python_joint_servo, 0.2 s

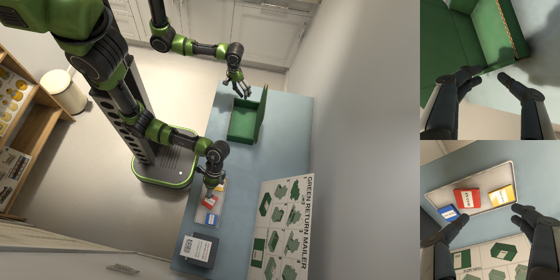R joints 11 -3 104 -38 -94 -90, 448 -358 1003, 14 0 -99, 23 97 4, 74, tips 0 -46 145, 12 45 147, -12 45 147. L joints -3 -9 105 4 -95 -32, 486 140 992, 55 -42 -73, -61 40 -69, 26, tips 0 22 146, 12 -21 147, -12 -21 147. Torso joints 835. Base. Camera 476 -634 2105, -8 40 -91, 97 22 1
right.servo_j([0.194, -0.061, 1.818, -0.669, -1.639, -1.567])
right.gripper.move(0.074)
right.move_thumb(0.000, -0.046, 0.145)
right.move_index(0.012, 0.045, 0.147)
right.move_middle(-0.012, 0.045, 0.147)
left.servo_j([-0.047, -0.151, 1.839, 0.063, -1.654, -0.556])
left.gripper.move(0.026)
left.move_thumb(0.000, 0.022, 0.146)
left.move_index(0.012, -0.021, 0.147)
left.move_middle(-0.012, -0.021, 0.147)
torso.move(0.835)
base.move(0.000, 0.000, 0.000)

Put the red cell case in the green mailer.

right.servo_j([0.311, -0.058, 1.781, -0.694, -1.576, -1.584])
right.move_middle(-0.012, 0.046, 0.147)
left.servo_j([0.017, -0.147, 1.824, 0.192, -1.679, -0.437])
